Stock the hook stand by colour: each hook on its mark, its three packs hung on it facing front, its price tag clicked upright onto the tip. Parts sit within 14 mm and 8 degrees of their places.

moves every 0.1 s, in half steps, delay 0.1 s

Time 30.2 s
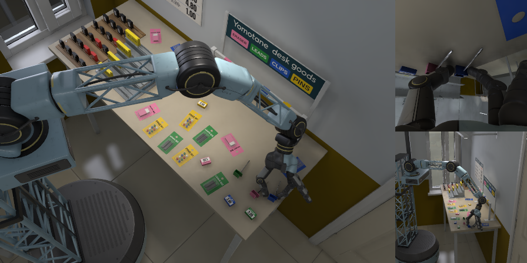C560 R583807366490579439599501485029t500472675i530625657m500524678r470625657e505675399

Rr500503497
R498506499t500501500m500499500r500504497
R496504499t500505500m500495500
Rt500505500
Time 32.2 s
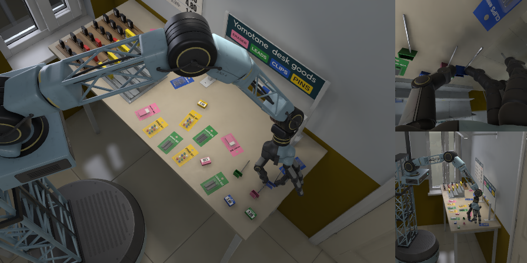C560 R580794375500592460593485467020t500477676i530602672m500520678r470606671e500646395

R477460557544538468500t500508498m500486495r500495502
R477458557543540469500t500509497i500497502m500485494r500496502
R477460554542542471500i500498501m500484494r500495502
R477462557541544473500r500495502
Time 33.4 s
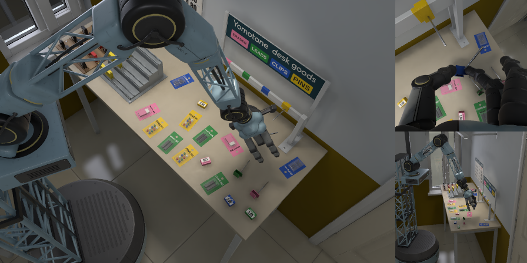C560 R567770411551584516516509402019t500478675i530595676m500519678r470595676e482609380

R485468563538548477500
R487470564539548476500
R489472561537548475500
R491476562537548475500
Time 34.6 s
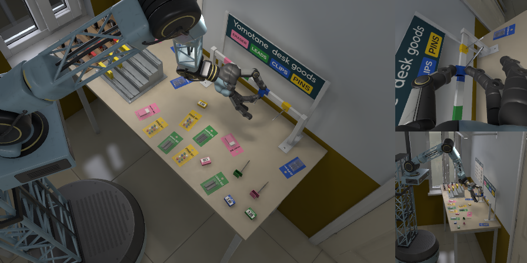C560 R565755444592538490462580454019t500478675i530595676m500519678r470595676e489627402

R512502525518526478500
R509502518513518485500
R506500512508512489500t500505499i500499500m500488495
R502500504505506493500t500503500i500501500m500492497r500501500
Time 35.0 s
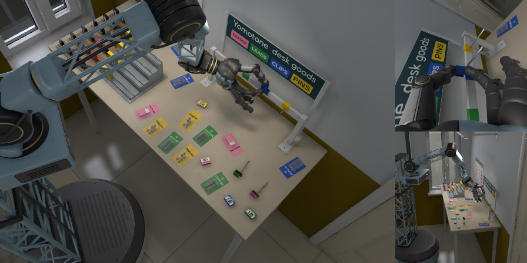C560 R567755451593525475469592475019t500478675i530595676m500519678r470595676e492637410

Ri500504498r500503499
Ri500506497r500505498
R500500500t500504499i500505497r500505498
hold
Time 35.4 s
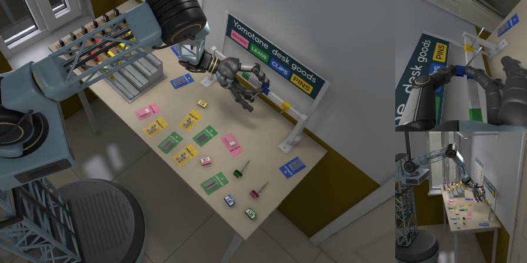C560 R568755451593523473471593478020t500477676i530597675m500519678r470597675e492639411

hold
Ri500502499r500501499
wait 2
R505506503502504504500
R509512508505506506500
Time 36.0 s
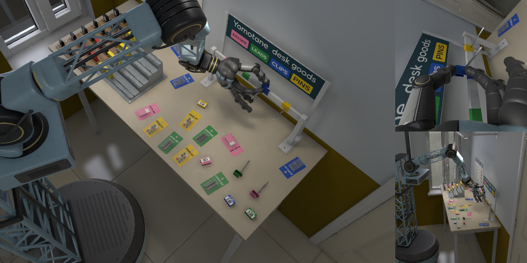C560 R568755451593523473471593478020t500477676i530602672m500519678r470602673e492639411

R510516510505506506500
R507520507
R503524502502502501500
R502526501502500501500
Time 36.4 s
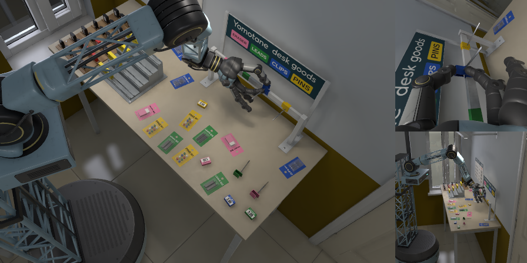C560 R569758453592527470467592481020t500477676i530602672m500519678r470602673e493642412

R498528499
R498524499
R498516499
Rt500505498i500500501m500495498r500499500
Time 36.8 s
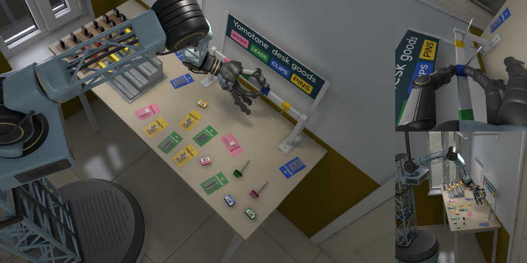C560 R570763453591528470466592482016t500477676i530602672m500517677r470602673e494646412

Rt500507498i500497502m500495499r500497502
Rt500508497i500495503m500494498r500496502
Rt500506498i500496502m500495498
Rt500502499i500501499m500498499r500500499
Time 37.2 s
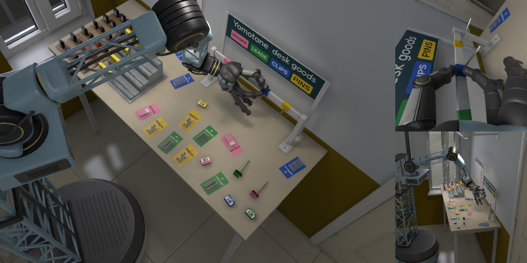C560 R569764453591527470466592482012t500478676i530600674m500513677r470600674e494647413

Rt500499500i500504498m500501500r500503498
Rt500499500
Rt500499500m500502500r500502499
Rt500499500m500502500
Rt500497500m500504500
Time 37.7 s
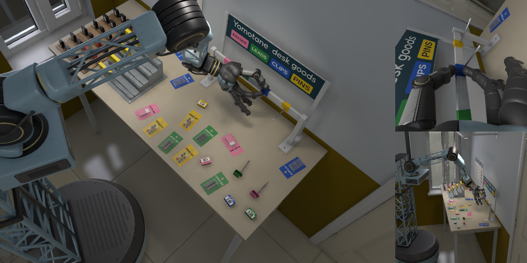C560 R569764453591528470466592482015t500476676i530602673m500514676r470601673e494647413

Rt500496500m500504500
hold
hold
R499498502i500511493m500504501r500511494
R488494504t500497500i500516489m500508501r500514492
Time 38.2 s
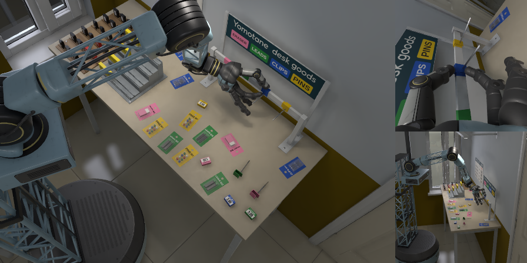C560 R569764453591528470466592482023t500473676i530602673m500518676r470601673e494647413

R474488509i500516489m500508501r500515490
R469486510t500498500i500513491m500506501r500513490
R472488509i500508494m500503501r500511492
R484492506i500505496r500507495
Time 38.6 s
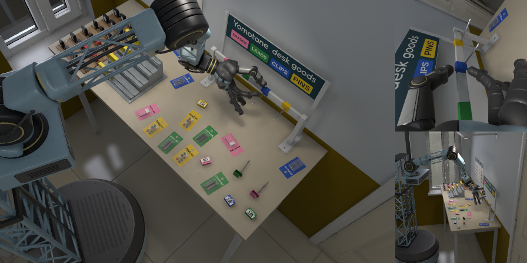C560 R565763454591528471466592482033t500470676i530619662m500526678r470616663e493645413

Rm500501500r500504497
Ri500501499m500501500
Rr500502498
R497500498r500503497
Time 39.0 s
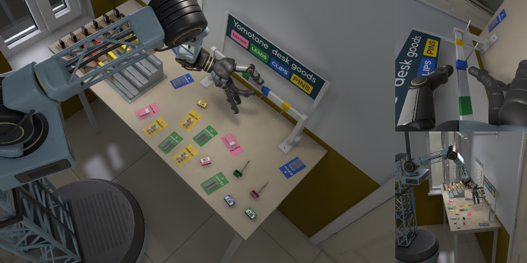C560 R563762455591528470466592482034t500470676i530624658m500527678r470622659e493644414

R481494492
R464488482t500501500m500499500r500502498
R446484472498496503500r500504497
R440484463493488510500
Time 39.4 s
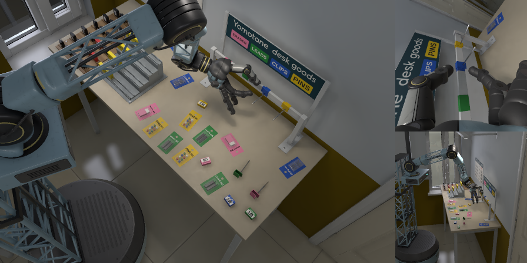C560 R558760453591528471466592482034t500470676i530624657m500527678r470622660e492642413

R454488458486478517500r500503497
R472496453478470524500r500501499
R484504450474462531500
R487508445470458535500
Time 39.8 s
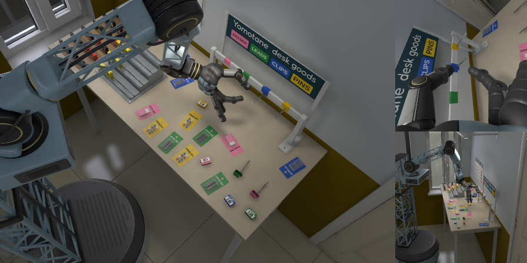C560 R550759446592535481460586469033t500471676i530624657m500527678r470625656e490631406

R487510442470456535500
R490512442470456535500
R494516442471454538500
R500518441469452537500
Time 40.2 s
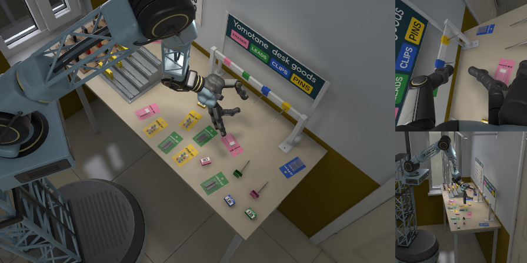C560 R547762434583556500456563436033t500471676i530624657m500527678r470625657e485617392

R501520442470452535500
R504522445472452534500
R506524446472450534500
R508526447473450532500
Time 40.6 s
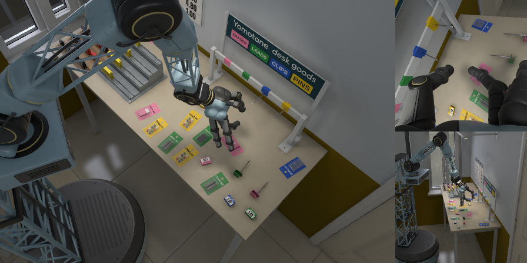C560 R547766423565575511470538413033t500471676i530624657m500527678r470625657e480607381

R508528450473450532500
R510528454474450531500
R511526456474450531500
R511528456472450529500
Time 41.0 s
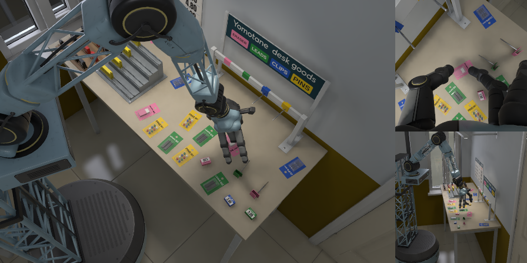C560 R548773413543589514498517401033t500471676i530624657m500527678r470625657e478605379

R510530461472448529500
R510532465472450529500
R510532465472450529500e524540546
R510530465471450528500e526546547
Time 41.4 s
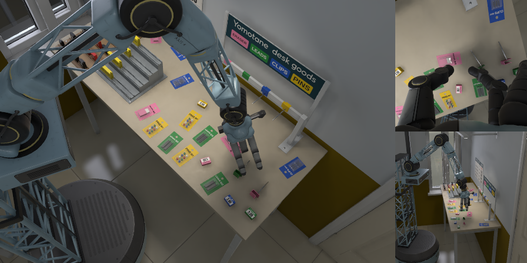C560 R550779405519598508532501405033t500471676i530624657m500527678r470625657e481609387

R508532467469452530500e527554548
R508532471469452530500e528560551
R507534473468452529500e527564555
R506534475468452529500
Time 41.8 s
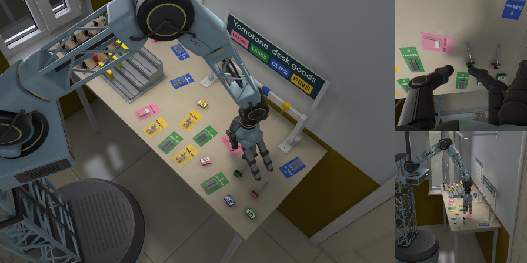C560 R551784398501600494560494420033t500471676i530624657m500527678r470625657e486619395

R503534478465454529500
R505534479465456529500
R501532484467462526500
R500530486470466523500
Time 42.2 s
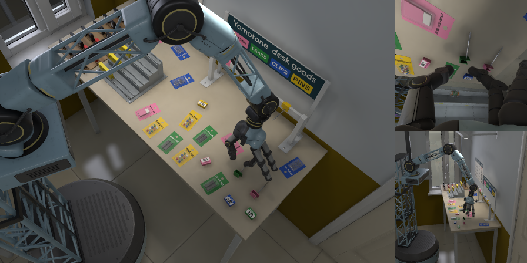C560 R552792392485593466586495449033t500471676i530624657m500527678r470625657e491633406

R499524487473472518500
R501520491478476514500
R500516493483482510500
R499512494488488506500
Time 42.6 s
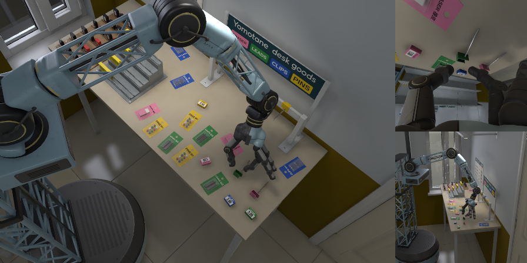C560 R552796389483584448594499467033t500471676i530624657m500527678r470625657e493646416

R498506499493494503500
hold
hold
R500500500500500500500
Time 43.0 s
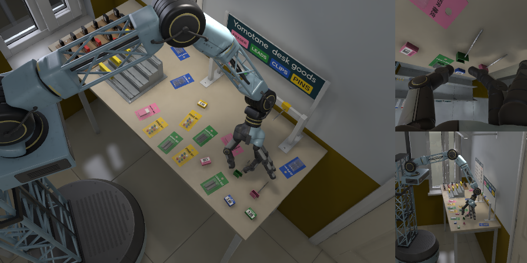C560 R551797388483581444596500471033t500471676i530624657m500527678r470625657e493650419

R500500500
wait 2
R503516502500502500500
R504530505
R504542505500504500500
R502538504t500502500m500499500
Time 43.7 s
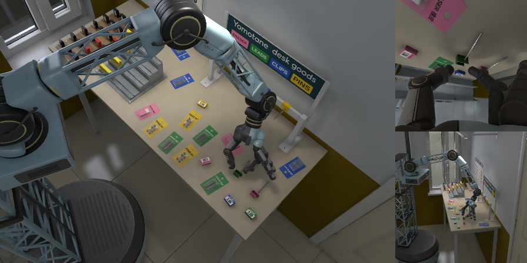C560 R552799389482581444595500470033t500471676i530624657m500527678r470625657e493653420

R500532503t500503499i500499501m500496499r500498501
R500524503t500501500i500500499m500499500r500499500
R500514500
Ri500501499r500502499
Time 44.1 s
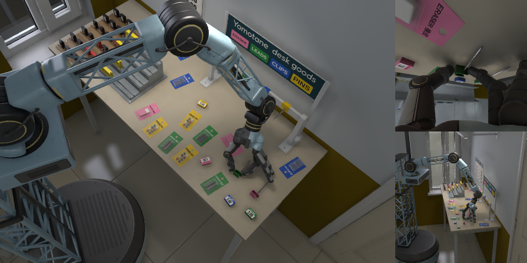C560 R552807390482581444595500469029t500473676i530624658m500525678r470623658e495659420

Rr500501500
hold
Rt500501500m500499500r500499501
R497504500t500504500m500495500
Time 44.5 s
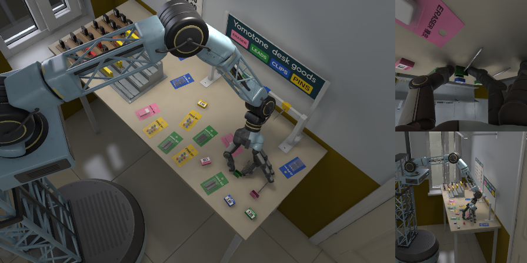C560 R552807390481581444595500469029t500473676i530625656m500525678r470625657e495659420

hold
R497502500m500495500
Rt500504500m500495500
Rt500504500m500495500
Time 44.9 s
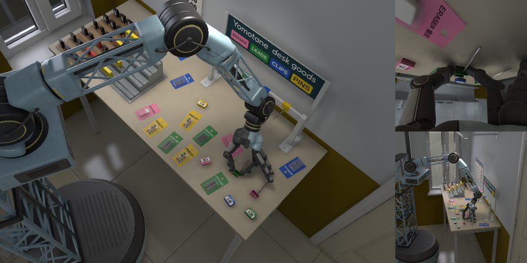C560 R552807390481581444595500469022t500475676i530625657m500520678r470625657e495659420

Rt500505500m500499500
Rt500503499i500499501m500495498r500499501
Rt500506498i500493506m500490496r500495504
R498500499t500509497m500484494r500493506
R498482499i500493506m500485494r500493506
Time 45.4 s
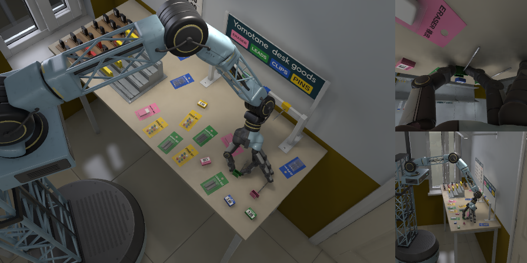C560 R552807390481581444595500469020t500476676i530624658m500519678r470624658e495659420

R499462502502502497500t500508497i500492506m500487495r500492506
R497444505507508493500t500505499i500492506m500491497r500492506
R493438507515516489500t500504499i500492506m500493498r500492506e487420469
R489436509521524483500t500503499i500492505m500492497r500492505e483404454
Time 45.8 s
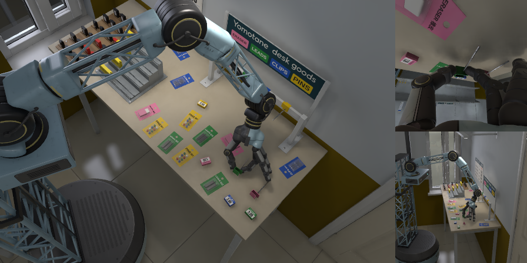C560 R551800390482583446594499467019t500477676i530614666m500519678r470614666e493652419

R484436513526530479500t500504499i500493504m500495498e479396446
R481432516532536476500t500504499i500494503m500494498r500496503
R481428521535540471500t500500501i500518486m500502502r500518486
R481428521536542469500t500502501m500501503r500518486
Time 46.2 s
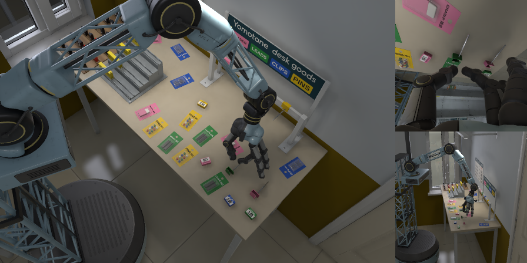C560 R549789393485591462587494452007t500481675i530606671m500511675r470606671e489631410

R481430523537544472500m500501503
R487452518528532481500t500503501m500498501
R495478507513516492500t500504500m500496500
Rt500504500i500501500m500496500
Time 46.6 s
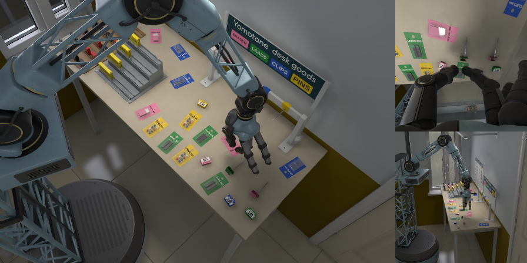C560 R545774398499599489566492426005t500483675i530624657m500511678r470619662e480611398

Rt500505500
Rt500504500
Rt500504500
R501506498498498503500t500497500m500505500r500503497
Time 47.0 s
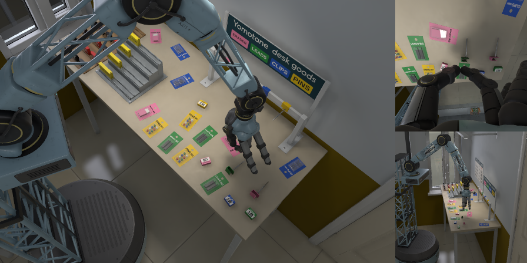C560 R545774399499600490565493424000t500487676i530625656m500508678r470620661e480611397

R501516496496496509500t500493500m500508500
R502528490493492514500t500490500m500511500
R504540483491488520500t500488500m500512500r500506495
R503552482485484526500t500488500m500512500
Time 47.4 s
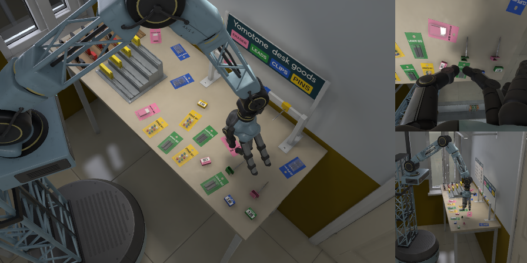C560 R545777397494599487567495426009t500483676i530625657m500515678r470618663e482615398

R498564482477482530500
R494564484469480530500
R495556489466480528500
R499542492468480524500
